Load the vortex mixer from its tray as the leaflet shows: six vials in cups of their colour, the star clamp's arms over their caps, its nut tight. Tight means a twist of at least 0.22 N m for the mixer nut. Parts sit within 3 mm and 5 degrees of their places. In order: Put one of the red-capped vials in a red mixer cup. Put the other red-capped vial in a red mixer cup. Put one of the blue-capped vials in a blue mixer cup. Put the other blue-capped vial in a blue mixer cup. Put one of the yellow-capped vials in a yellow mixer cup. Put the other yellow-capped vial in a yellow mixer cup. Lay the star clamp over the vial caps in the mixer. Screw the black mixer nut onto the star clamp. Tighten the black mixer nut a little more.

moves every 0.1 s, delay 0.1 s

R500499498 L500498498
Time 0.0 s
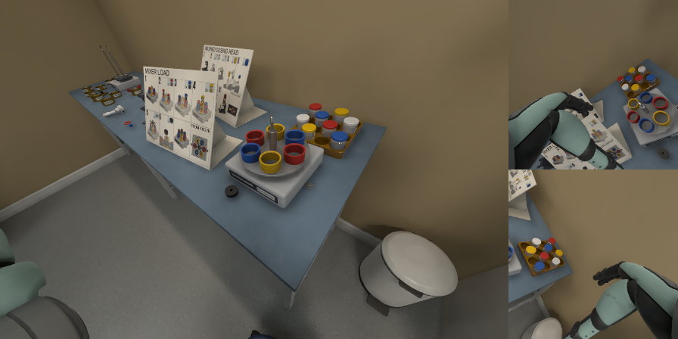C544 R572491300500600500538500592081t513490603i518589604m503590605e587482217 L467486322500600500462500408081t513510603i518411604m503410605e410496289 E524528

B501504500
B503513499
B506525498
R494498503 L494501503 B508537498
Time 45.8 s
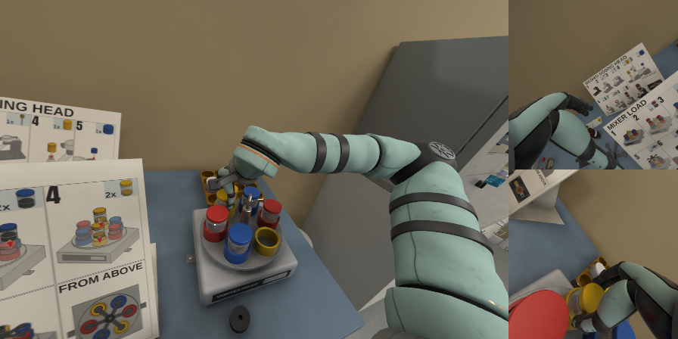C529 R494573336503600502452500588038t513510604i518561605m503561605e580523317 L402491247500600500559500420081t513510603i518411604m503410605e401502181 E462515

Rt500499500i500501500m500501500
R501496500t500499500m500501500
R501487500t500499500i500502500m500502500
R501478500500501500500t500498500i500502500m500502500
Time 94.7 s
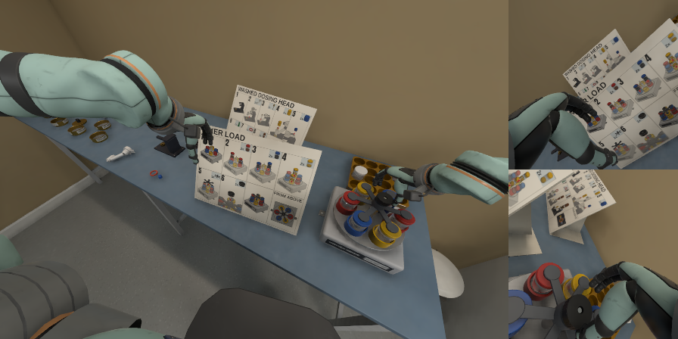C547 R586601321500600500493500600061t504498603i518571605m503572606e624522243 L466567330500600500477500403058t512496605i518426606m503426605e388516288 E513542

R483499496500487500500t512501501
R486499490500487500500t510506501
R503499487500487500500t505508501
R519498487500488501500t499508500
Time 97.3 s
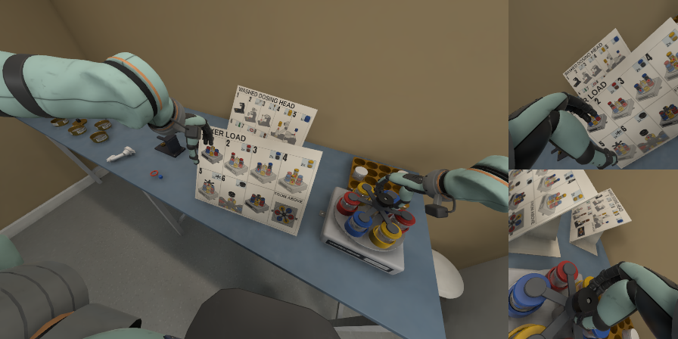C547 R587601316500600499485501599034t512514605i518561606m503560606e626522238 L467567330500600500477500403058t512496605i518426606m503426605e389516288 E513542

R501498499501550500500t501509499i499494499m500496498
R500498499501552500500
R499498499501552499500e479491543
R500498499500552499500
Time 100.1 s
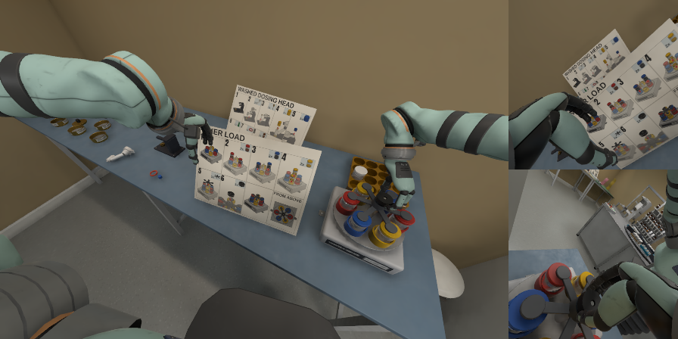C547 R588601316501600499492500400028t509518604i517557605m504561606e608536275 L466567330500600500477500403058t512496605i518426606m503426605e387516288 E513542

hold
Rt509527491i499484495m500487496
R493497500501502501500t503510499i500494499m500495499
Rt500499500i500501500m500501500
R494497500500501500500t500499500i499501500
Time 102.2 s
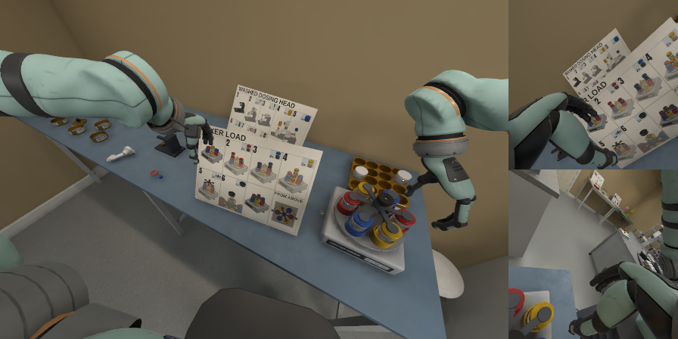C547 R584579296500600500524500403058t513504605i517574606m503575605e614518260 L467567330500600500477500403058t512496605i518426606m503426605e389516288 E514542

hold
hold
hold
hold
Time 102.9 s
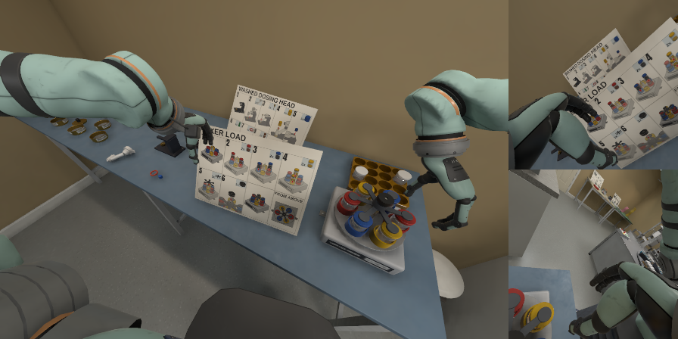C547 R584579296500600500524500403058t513504605i517574606m503575605e614518260 L467567330500600500477500403058t512496605i518426606m503426605e389516288 E513542

done
